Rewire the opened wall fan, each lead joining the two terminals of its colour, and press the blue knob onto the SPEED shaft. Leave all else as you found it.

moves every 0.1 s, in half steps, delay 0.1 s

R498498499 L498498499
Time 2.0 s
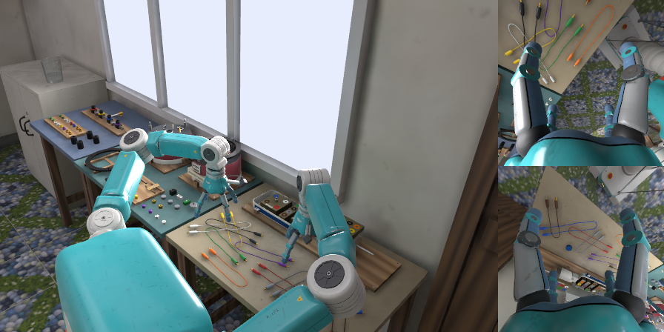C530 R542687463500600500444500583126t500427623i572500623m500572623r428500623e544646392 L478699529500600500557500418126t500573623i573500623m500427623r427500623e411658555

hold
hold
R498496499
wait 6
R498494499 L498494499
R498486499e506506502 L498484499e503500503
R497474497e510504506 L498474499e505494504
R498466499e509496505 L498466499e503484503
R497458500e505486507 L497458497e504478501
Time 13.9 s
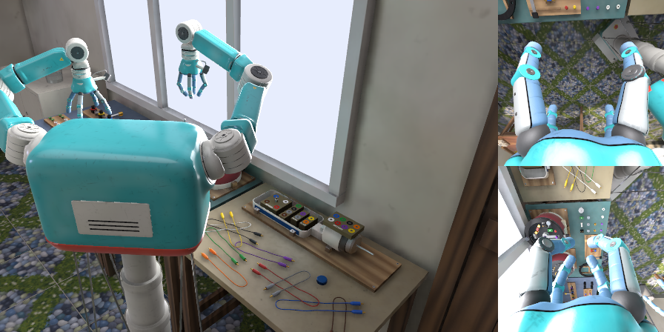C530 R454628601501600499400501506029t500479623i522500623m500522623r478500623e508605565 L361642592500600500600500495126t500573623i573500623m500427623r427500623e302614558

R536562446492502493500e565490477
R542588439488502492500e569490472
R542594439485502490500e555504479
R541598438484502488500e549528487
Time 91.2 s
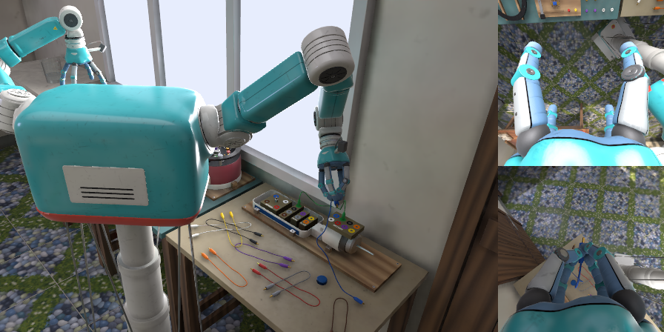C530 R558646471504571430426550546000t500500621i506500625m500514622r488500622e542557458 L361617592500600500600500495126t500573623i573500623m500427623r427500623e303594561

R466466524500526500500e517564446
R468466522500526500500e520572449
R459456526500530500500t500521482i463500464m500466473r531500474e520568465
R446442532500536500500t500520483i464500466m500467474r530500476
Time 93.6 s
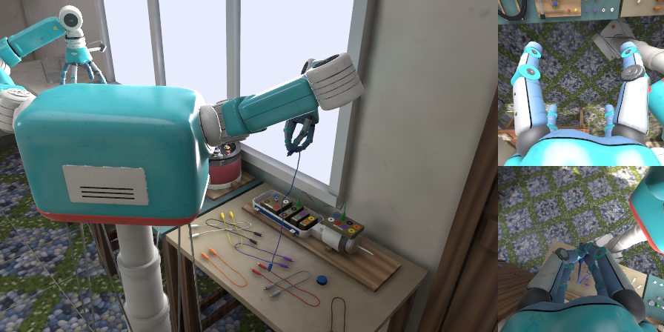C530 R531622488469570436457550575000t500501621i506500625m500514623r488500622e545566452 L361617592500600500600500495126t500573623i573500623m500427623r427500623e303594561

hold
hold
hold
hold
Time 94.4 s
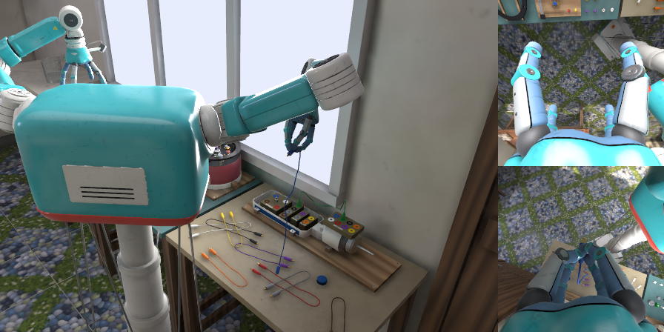C530 R531622488469570436457550575000t500501621i506500625m500514623r488500622e545566452 L361617592500600500600500495126t500573623i573500623m500427623r427500623e303594561

hold
hold
hold
hold
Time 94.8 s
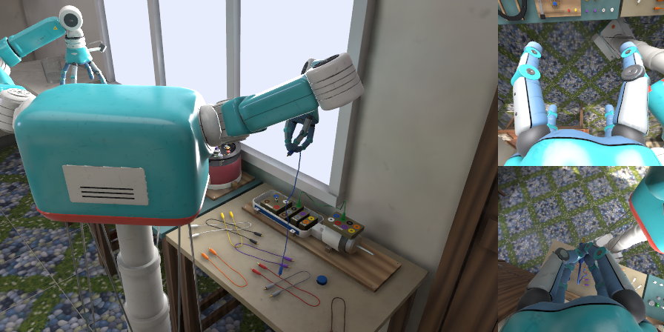C530 R531622488469570436457550575000t500501621i506500625m500514623r488500622e545566452 L361617592500600500600500495126t500573623i573500623m500427623r427500623e303594561

hold
hold
hold
hold
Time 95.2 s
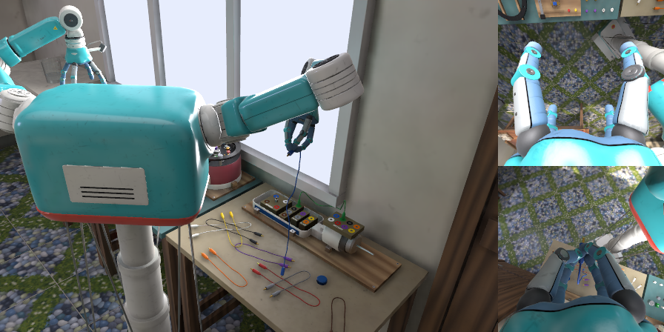C530 R531622488469570436457550575000t500501621i506500625m500514623r488500622e545566452 L361617592500600500600500495126t500573623i573500623m500427623r427500623e303594561

hold
hold
hold
hold
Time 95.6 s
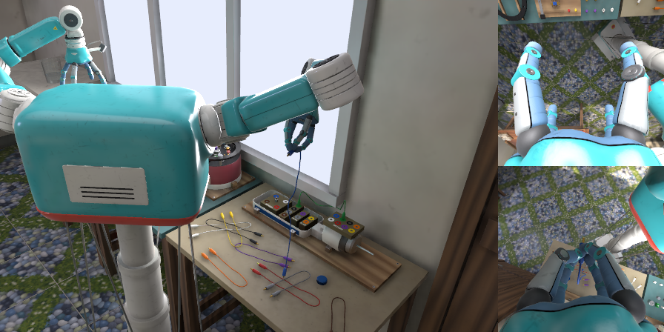C530 R531622488469570436457550575000t500501621i506500625m500514623r488500622e545566452 L361617592500600500600500495126t500573623i573500623m500427623r427500623e303594561

hold
hold
hold
hold
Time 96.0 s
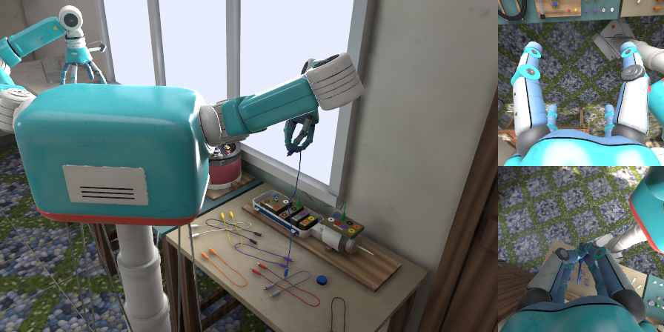C530 R531622488469570436457550575000t500501621i506500625m500514623r488500622e545566452 L361617592500600500600500495126t500573623i573500623m500427623r427500623e303594561

hold
hold
hold
hold
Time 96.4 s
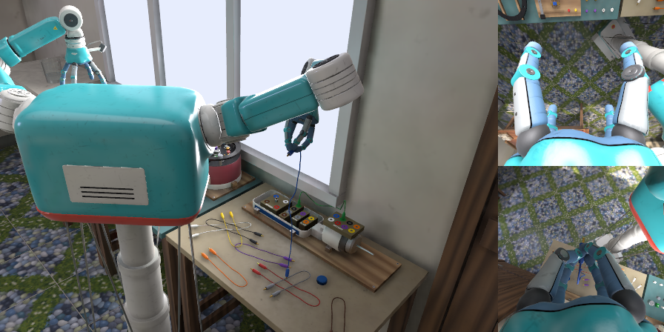C530 R531622488469570436457550575000t500501621i506500625m500514623r488500622e545566452 L361617592500600500600500495126t500573623i573500623m500427623r427500623e303594561

hold
hold
hold
hold
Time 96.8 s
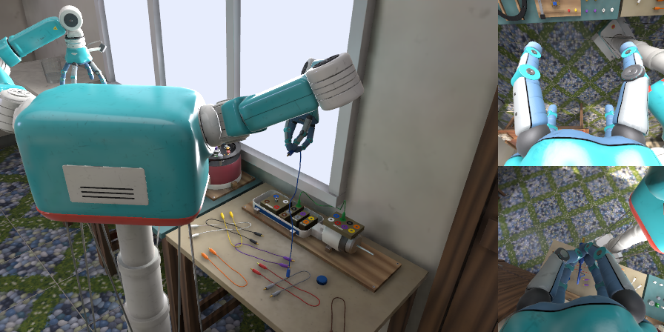C530 R531622488469570436457550575000t500501621i506500625m500514623r488500622e545566452 L361617592500600500600500495126t500573623i573500623m500427623r427500623e303594561

hold
hold
hold
hold
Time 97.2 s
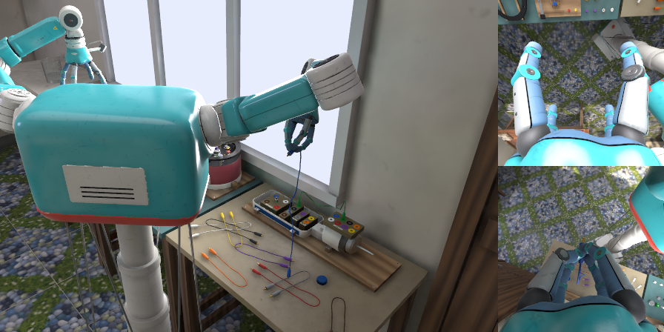C530 R531622488469570436457550575000t500501621i506500625m500514623r488500622e545566452 L361617592500600500600500495126t500573623i573500623m500427623r427500623e303594561

hold
hold
hold
hold
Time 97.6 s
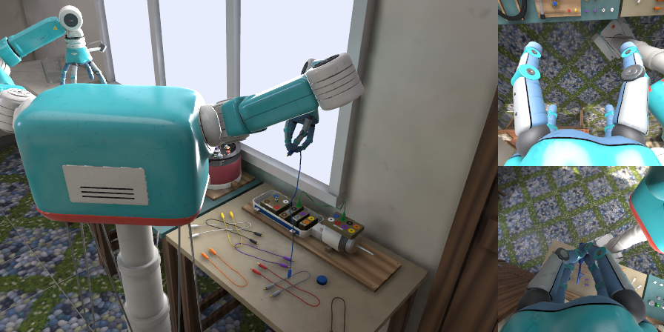C530 R531622488469570436457550575000t500501621i506500625m500514623r488500622e545566452 L361617592500600500600500495126t500573623i573500623m500427623r427500623e303594561

hold
R472484539
R443472578
R427472590t500521482i462500464m500466472r532500474
